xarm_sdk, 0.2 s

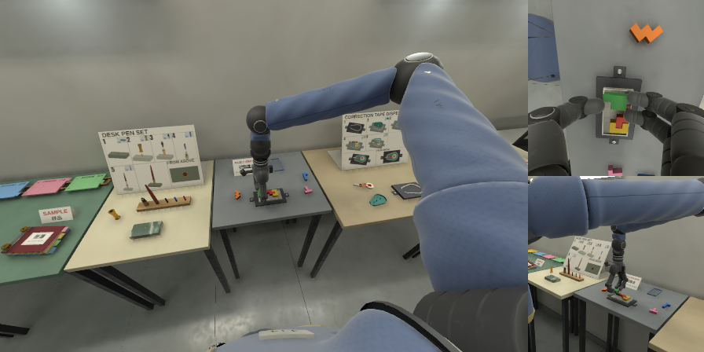R 671 -129 828, 0 0 -100, 100 -4 0, 30, tips 0 -28 159, 15 25 160, -15 24 161. Camera 138 -23 1443, 71 -16 -68, -22 -98 0
arm.set_servo_cartesian([671.4, -128.7, 828.2, -179.9, 0.0, 87.5])
arm.set_gripper_position(168)
arm.move_thumb(0.0, -28.5, 159.0)
arm.move_index(15.2, 24.9, 159.8)
arm.move_middle(-15.2, 23.5, 160.5)

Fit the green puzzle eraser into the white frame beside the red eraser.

arm.set_servo_cartesian([670.5, -130.8, 823.5, -179.9, -0.1, 88.8])
arm.set_gripper_position(86)
arm.move_thumb(0.0, -23.9, 157.0)
arm.move_index(15.2, 21.3, 158.3)
arm.move_middle(-15.2, 19.3, 158.5)
